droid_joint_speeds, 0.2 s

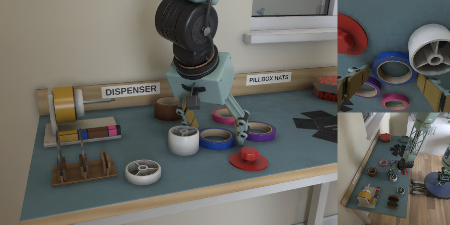R joints -39 58 108 105 -35 -24, 731 319 29, 38 -40 -83, 72 69 0, 117. Torso joints 225. Camera 52 663 350, 90 -28 -34, -30 -95 0

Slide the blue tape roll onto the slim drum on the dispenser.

[0.00, 0.00, -0.01, 0.01, -0.01, -0.01, 0.49, 0.000]
